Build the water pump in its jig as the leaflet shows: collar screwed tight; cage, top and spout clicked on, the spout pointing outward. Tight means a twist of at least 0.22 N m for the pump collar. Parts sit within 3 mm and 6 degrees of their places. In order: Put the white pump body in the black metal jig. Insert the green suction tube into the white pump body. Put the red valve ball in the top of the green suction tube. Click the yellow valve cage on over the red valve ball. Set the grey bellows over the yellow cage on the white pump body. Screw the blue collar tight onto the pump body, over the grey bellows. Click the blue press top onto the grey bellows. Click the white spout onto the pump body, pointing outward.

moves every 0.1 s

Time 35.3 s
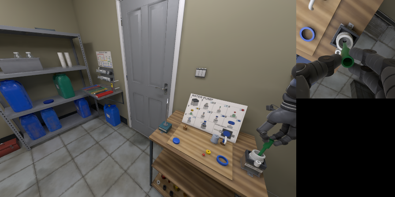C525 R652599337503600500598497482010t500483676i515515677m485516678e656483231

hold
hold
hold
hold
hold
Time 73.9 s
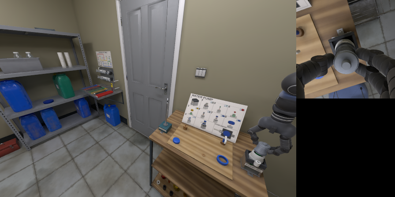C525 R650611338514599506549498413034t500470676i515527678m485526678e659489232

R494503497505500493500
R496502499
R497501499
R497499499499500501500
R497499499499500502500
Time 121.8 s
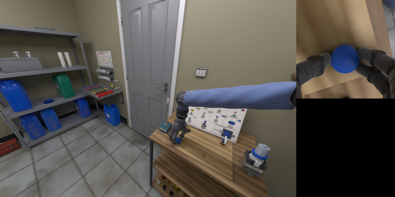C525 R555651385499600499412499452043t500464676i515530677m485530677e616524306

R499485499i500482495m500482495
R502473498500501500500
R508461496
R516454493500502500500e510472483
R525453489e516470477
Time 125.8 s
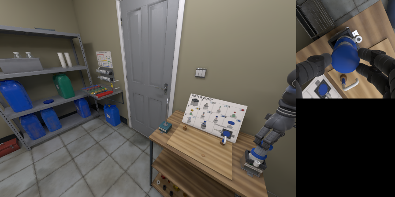C525 R652606338499600498404499471043t500465676i515530677m485530677e661492233

hold
hold
hold
R498498500
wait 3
R498502500t500528490i500479493m500479493
R498505500t500534487i500474491m500474491
R499508500t500535487i500473491
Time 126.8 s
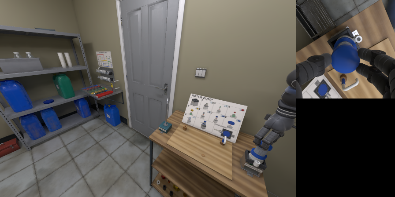C525 R652607338499600499404499471042t500465676i515530677m485530677e661493234

R499510499m500473491
R499513499t500534487
R499516499
R498516499
R498514499
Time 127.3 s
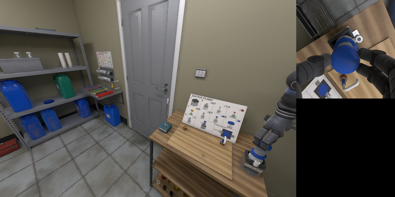C525 R652608339500600499404499471042t500465675i515530677m485530677e662494235

R499508499
R499502499
R499495499
R498490499
R498490499
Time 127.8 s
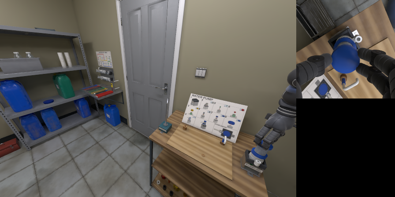C525 R652606338499600498404499471042t500465675i515530677m485530677e661493233

R497493499
hold
hold
R500501501
R500503501500499500500
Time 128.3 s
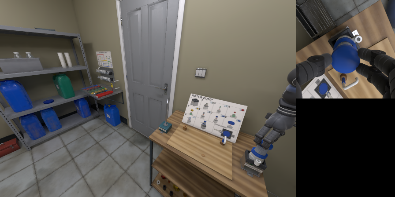C525 R652606338499600498404499471042t500465675i515530677m485530677e661493233

R499504500
R498503500
R498501500
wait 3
Rt500526492i500479494m500479494
R499498500t500509498i500493498m500493498
Rt500499500i500501500m500501500
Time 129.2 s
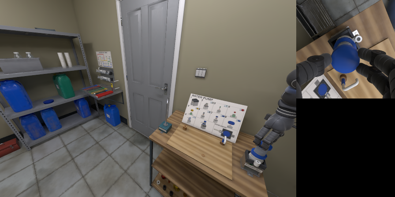C525 R652607338499600498405499470044t500464676i515530678m485530678e661494234

Rt500498500i500502500m500502500
Rt500497500i500503500m500503500
Rt500497500i500504500m500504500
Rt500495500i500507500m500507500
R498497499t500497500
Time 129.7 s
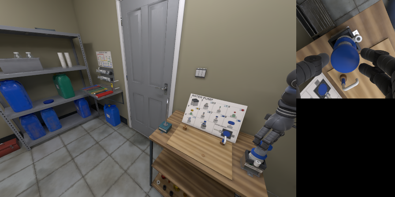C525 R652607338499600498405499470056t500459676i515537678m485537678e661494234

R498489499t500499500e496494500
R498479500500498499500t500501500
R498466501503491498500t500501501
R496458503507482497500
R491458510512472493500
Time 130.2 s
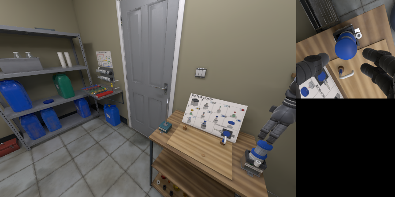C525 R651592339502600506412505453058t500459677i515539678m485539678e659486228

R486464519517465488500e498483472
R481483527518463484500e500491480
R479501532517463482500e504502489
R480518532513462481500e505509501
R482526530509461479500e505511508
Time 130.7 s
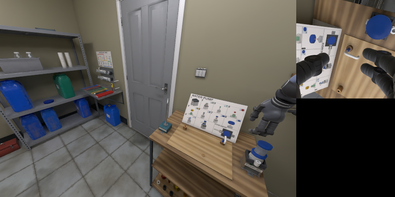C525 R643590355516591538466541415058t500459677i515539678m485539678e658482222

R483533526504460479500e502511518
R485537523498460479500e499510526
R487541521495460480500e497511532
R488546519493461480500e498516534
R489548517493464481500e508534532
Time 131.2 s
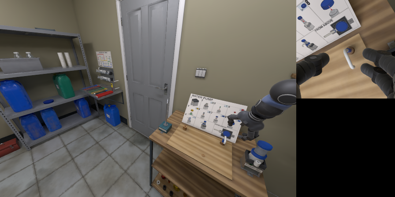C525 R637611367519587545545533417058t500459677i515539678m485539678e656486236

R491547514494469484500e518549525
R494539510496477489500e516543518
R495528507498485493500
R495513504499493496500
hold
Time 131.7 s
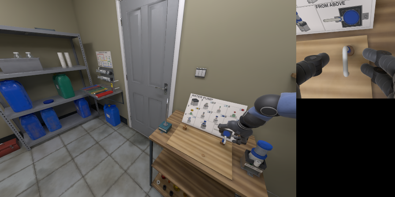C525 R634626371518587545572519433058t500459677i515539678m485539678e660500245

hold
hold
hold
hold
R499510502t500509500i500492500m500492500
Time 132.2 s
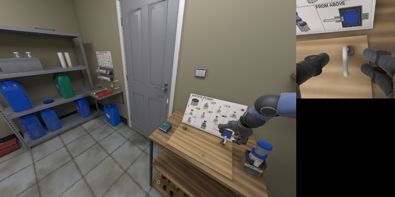C525 R634627371518587545572520433057t500460677i515539678m485539678e660501245

R499521504t500512500i500489500m500489500
R501531509t500512500i500489500m500489500e511537512
R502532513501500500500t500505500i500496500m500495500e512542512
R504529512t500504500i500496500m500496500e508534511
R502519510t500501499i500500501m500501500
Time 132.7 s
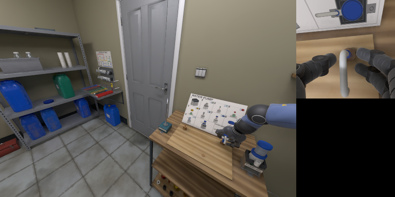C525 R636642376518587545572520433033t500473677i515528678m485527678e663515251

R500508505t500509498i500494499m500495499
Rt500501500i500497500m500498500
Rt500506498i500494498m500495499
Rt500513495i500489496m500489497
Rt500502501i500497501m500498501
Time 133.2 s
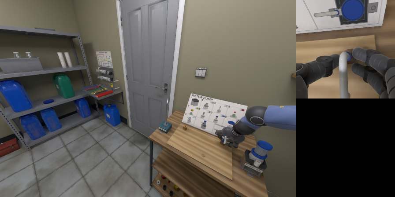C525 R636644377518587546572520433013t500484673i515519675m485520676e664517252

Rt500499503i500499502m500499502
Rt500492503i500505502m500500502
Rm500496501
Ri500503500m500495500
Rm500495500
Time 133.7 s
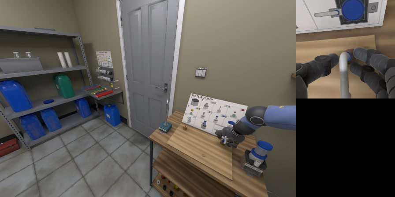C525 R636644377518587546572520433021t500477676i515523678m485517678e664517252

Rm500494499
Rm500495500
Rm500495500
Rm500495500
Rm500495500
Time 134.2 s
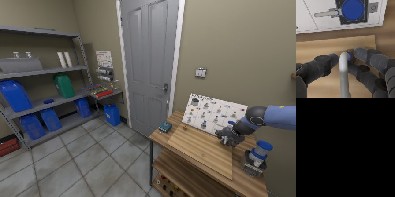C525 R636644377518587546572520433018t500476676i515523678m485510678e664517252

Rt500506498i500495499m500496498
Rt500520492i500485495m500487493
Rt500503500i500496500m500499500
Rt500496503i500503502
Rt500504499i500493498m500498500
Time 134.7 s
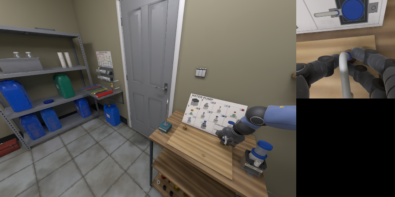C525 R636644377518587546572520433008t500482676i515519678m485505677e664517252

Rt500522490i500481493m500484492
Rt500531483i500474489m500477487
R499497500t500526486m500482490
R499491500i500474488m500483491
R499483499t500525486i500473488
